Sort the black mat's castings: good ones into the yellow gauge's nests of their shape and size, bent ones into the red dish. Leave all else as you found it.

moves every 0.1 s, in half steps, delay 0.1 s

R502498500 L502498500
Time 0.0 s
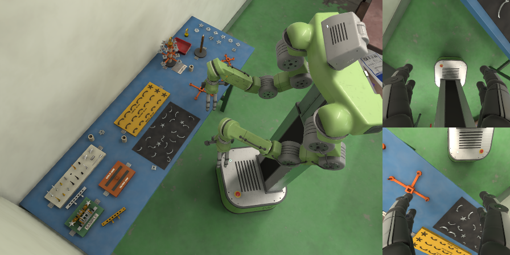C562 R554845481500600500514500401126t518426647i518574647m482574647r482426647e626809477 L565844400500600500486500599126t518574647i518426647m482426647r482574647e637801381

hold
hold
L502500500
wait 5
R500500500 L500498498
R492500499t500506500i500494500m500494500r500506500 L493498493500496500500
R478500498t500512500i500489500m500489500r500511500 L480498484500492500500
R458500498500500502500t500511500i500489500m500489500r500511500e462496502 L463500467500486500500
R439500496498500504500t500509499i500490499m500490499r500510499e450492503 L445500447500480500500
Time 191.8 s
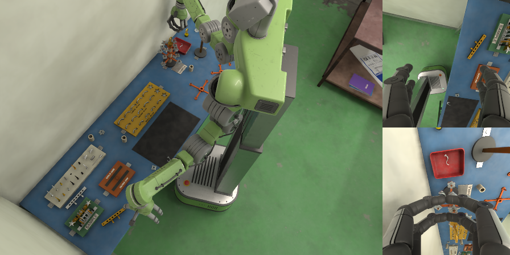C562 R508832588489597481584499446000t518492631i518506631m482505631r482495630e549774531 L478823322500600500408500538126t518574647i518426647m482426647r482574647e531779374

R512558512503494501500
R511558510504494500500
R511558508503494501500
R511556508502494499500
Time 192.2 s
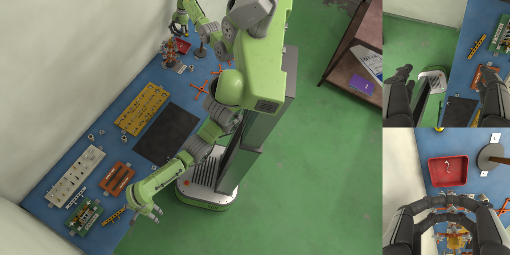C562 R510845591490598481587500450000t518492631i518506631m482505631r482495630e549778533 L478823322500600500408500538126t518574647i518426647m482426647r482574647e531779374

R511558508502496499500
R508558507504496500500
R507556505
R506550504502498499500
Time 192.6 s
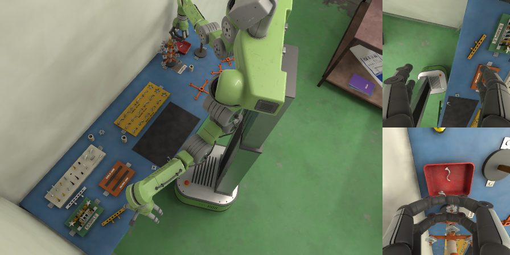C562 R512855592491598482588500453000t518492631i518506631m482505631r482495630e549780534 L477823322500600500408500538126t518574647i518426647m482426647r482574647e531779374

R505540502502498499500
R503532501
R502522499t500507495i500489493m500489493r500510494
R502510499t500505497i500492496m500493496r500507497
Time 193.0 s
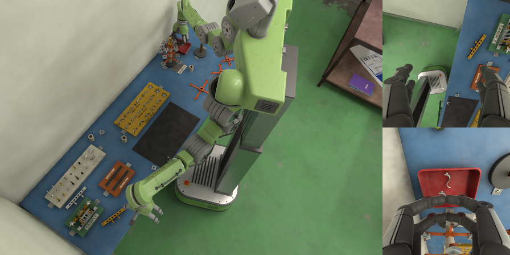C562 R512864593491598482589499454000t518492631i518506631m482505631r482495630e548781536 L477823322500600500408500538126t518574647i518426647m482426647r482574647e531779374

Rt500504497i500494496m500494496r500505497
R502500499
Rm500494496
hold
hold
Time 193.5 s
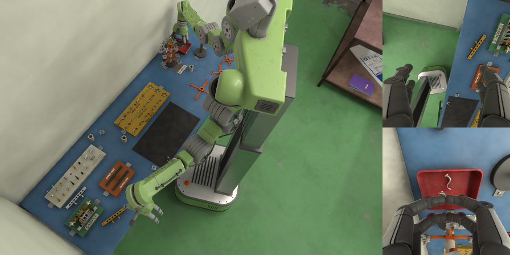C562 R512865593491598483589500453000t518492631i518506631m482506631r482494630e548782536 L477823322500600500408500538126t518574647i518426647m482426647r482574647e531779374

hold
R501498497
R503498496
R503498496
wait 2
R504500500
R510502502
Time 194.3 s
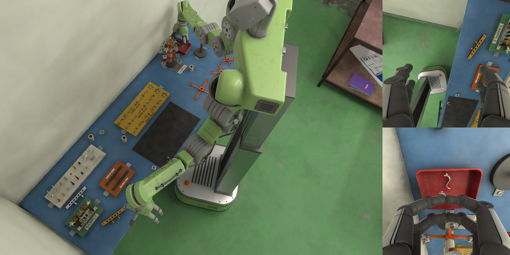C562 R512865593491598483589500453000t518492631i518506631m482506631r482494630e549782536 L478823322500600500408500538126t518574647i518426647m482426647r482574647e531779374

R515506504
R517510503
R512518503
R507524501
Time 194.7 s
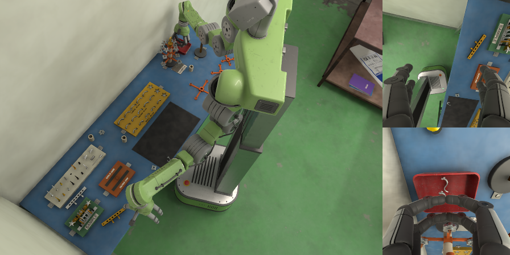C562 R515866593491598483588500453000t518492631i518506631m482506631r482494630e549782536 L477823322500600500408500538126t518574647i518426647m482426647r482574647e531779374

R502526499
R501522497
R502516499
R502508499t500503498i500495498m500495498r500504498
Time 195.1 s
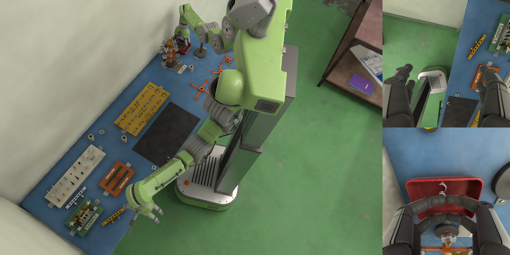C562 R515872594491598482589500453000t518492631i518506631m482506631r482494630e549783538 L477823322500600500408500538126t518574647i518426647m482426647r482574647e531779374

Rt500501499i500498499m500498499r500502499
Rt500499500i500501500m500501500r500499500
R502498499t500498500i500502500m500501500
Rt500498500i500503500m500502500r500498500
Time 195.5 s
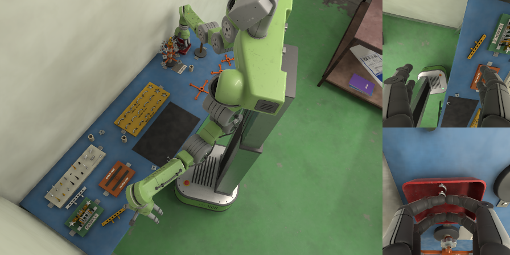C562 R515873594491598483589500453000t518492631i518505631m482507631r482493631e549783538 L478823322500600500408500538126t518574647i518426647m482426647r482574647e531779374

Rt500494500i500507500m500506500r500494500
Ri500508500m500507500r500493500
hold
hold
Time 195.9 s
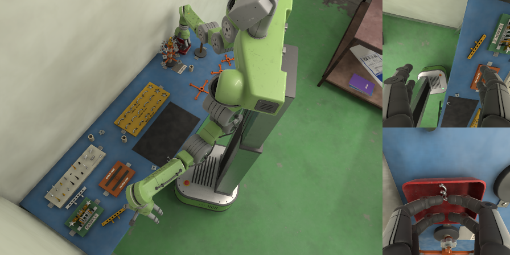C562 R516873594491598483589500453009t518487631i518512631m482512631r482488631e549783538 L477823322500600500408500538126t518574647i518426647m482426647r482574647e531779374

hold
Rm500500499
Ri500500499
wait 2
R502492499
R502484499
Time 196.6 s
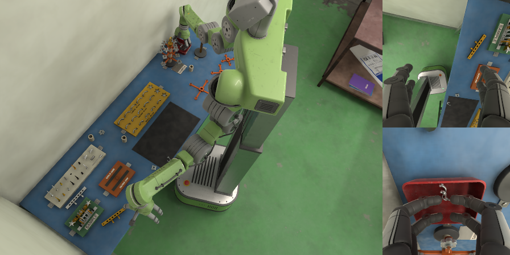C562 R516872594491598483588500453013t518485631i518515630m482514630r482486631e549783538 L477823322500600500408500538126t518574647i518426647m482426647r482574647e531779374

R501470497
R500460496
R498446496
R498440496
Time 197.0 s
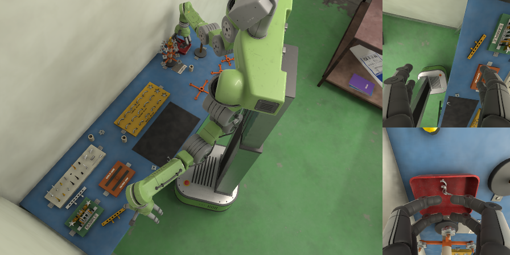C562 R515866593491598483588500453013t518485631i518515630m482514630r482486631e550783536 L478823322500600500408500538126t518574647i518426647m482426647r482574647e531779374

R497436495
R497438493498498501500
R496438491
R495438489
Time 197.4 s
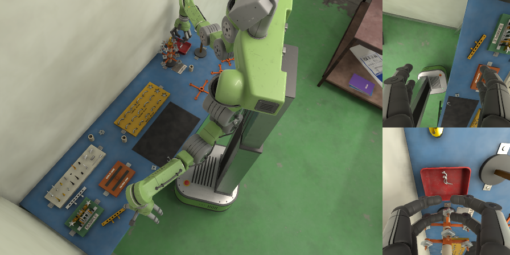C562 R514852592491598483589500454013t518485631i518515630m482514630r482486631e551780533 L478823322500600500408500538126t518574647i518426647m482426647r482574647e531779374

R493438490
R493436490
R492438488497500499500
R491440486
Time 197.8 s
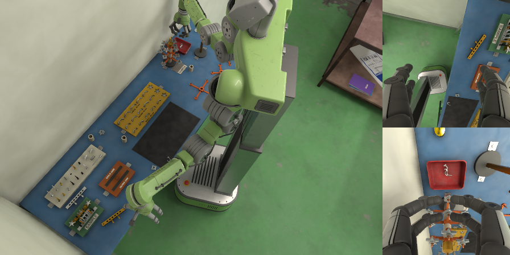C562 R512839590491598483589500454013t518485631i518515630m482514630r482486631e551777531 L477823322500600500408500538126t518574647i518426647m482426647r482574647e531779374

R490438485498500501500
R490438483
R488440479
R485440478
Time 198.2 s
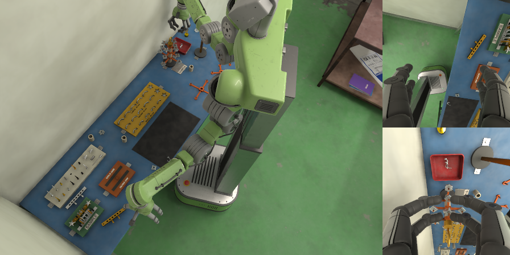C562 R510827587490598482589500454013t518485631i518515630m482514630r482486631e550773529 L478823322500600500408500538126t518574647i518426647m482426647r482574647e531779374

R483440475499500498500
R479442470501500497500m500501500
R476448465504498498500
R471452458505498497500
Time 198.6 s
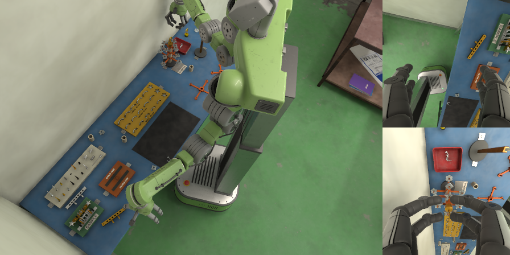C562 R505815581492598484589500454013t518485631i518515630m482515630r482486631e549768526 L477823322500600500408500538126t518574647i518426647m482426647r482574647e531779374

R466458448505498497500
R462466439507498497500
R461480432509496496500
R460492426508496494500
